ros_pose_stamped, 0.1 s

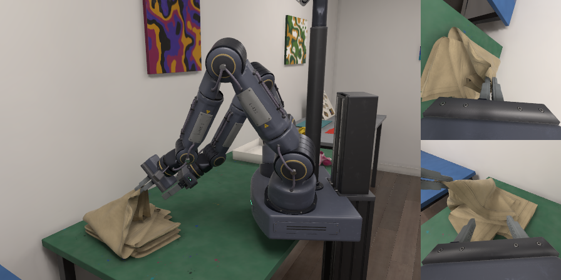R 487 18 947, 79 19 -58, 23 -97 0, 71. L 546 128 1002, 75 -16 -64, 63 -13 77, 3. Base. Camera 210 1107 1416, 10 -97 -24, -100 -10 -2
right_pose: {position: {x: 0.4874, y: 0.0179, z: 0.9473}, orientation: {x: -0.883, y: -0.104, z: -0.454, w: 0.053}}
right_gripper: {position: 0.0708}
left_pose: {position: {x: 0.5461, y: 0.1285, z: 1.0019}, orientation: {x: 0.704, y: 0.571, z: 0.267, w: 0.328}}
left_gripper: {position: 0.0033}
base: {forward: 0.0000, left: 0.0000, turn_left: 0.000}

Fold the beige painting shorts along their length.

right_pose: {position: {x: 0.4928, y: 0.0374, z: 0.9296}, orientation: {x: -0.862, y: -0.105, z: -0.492, w: 0.060}}
left_pose: {position: {x: 0.5455, y: 0.1289, z: 1.0029}, orientation: {x: 0.707, y: 0.565, z: 0.265, w: 0.332}}
left_gripper: {position: 0.0055}
base: {forward: 0.0001, left: 0.0001, turn_left: 0.000}
